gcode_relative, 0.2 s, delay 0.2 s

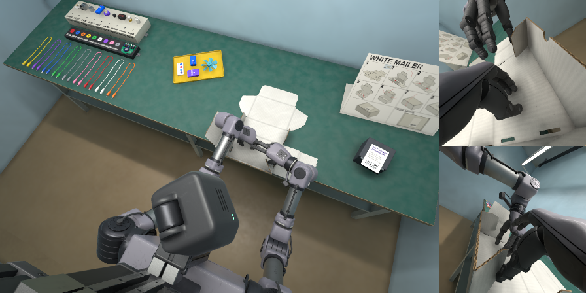R 557 -44 83, 20 59 -78, 25 74 62, 96, tips 14 -12 122, 26 105 124, 5 107 125, -11 40 66, -27 37 59. L 595 42 18, 1 2 -100, -16 99 2, 30, tips 15 -24 124, 22 -69 125, 5 -70 125, -11 -40 66, -27 -37 59. Base. Camera 170 -109 1109, 31 23 -92, 39 -92 -10

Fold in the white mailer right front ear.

T1 G91 G1 X-5.8 Y2.4 Z-2.6 A-0.4 B-0.3 C1.6 S96.0
T1 M100 (thumb) -0.1 1.0 0.5
T2 G91 G1 X0.0 Y0.0 Z0.0 A0.0 B0.0 C0.0 S34.9
